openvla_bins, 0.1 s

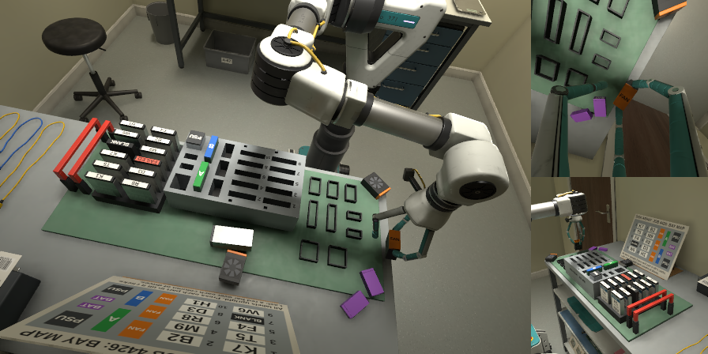R 310 154 691, -10 55 83, 96 27 -6, 55, tips 0 -33 199, 30 17 200, -30 16 199. Base. Camera 1538, 10 -55 -83

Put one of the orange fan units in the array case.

128 127 128 129 128 128 75 128 128 128 128 128 128 128 128 128 128 128 128
